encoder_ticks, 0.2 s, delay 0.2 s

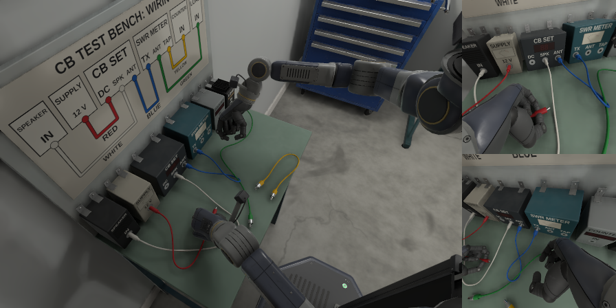R joints 54 61 -82 71 89 -69 25, 521 -199 950, -42 58 -70, 88 7 -47, 12, tips 18 28 106, 17 66 108, 7 44 74, -10 40 66, -21 39 60. L joints -9 0 -12 94 3 -48 39, 473 16 856, 8 -48 -87, -99 -15 0, 0, tips 18 -36 105, 19 -56 107, 7 -44 66, -10 -40 58, -21 -40 53. Torso joints 670. Base. Camera 270 278 1602, 29 -53 -80, -88 -47 -1
2663,2748,1114,2850,3058,1262,2337,12,18,28,106,17,66,108,7,44,74,-10,40,66,-21,39,60,1951,2051,1909,3112,2082,1503,2486,0,18,-36,105,19,-56,107,7,-44,66,-10,-40,58,-21,-40,53,670,0,0,2048

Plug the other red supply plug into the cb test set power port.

2664,2748,1114,2851,3058,1262,2338,12,18,28,106,17,66,108,7,43,73,-10,40,66,-21,39,60,1950,2053,1908,3132,2081,1479,2488,0,21,-58,91,24,-34,91,7,-45,63,-10,-42,56,-21,-41,51,670,0,0,2048
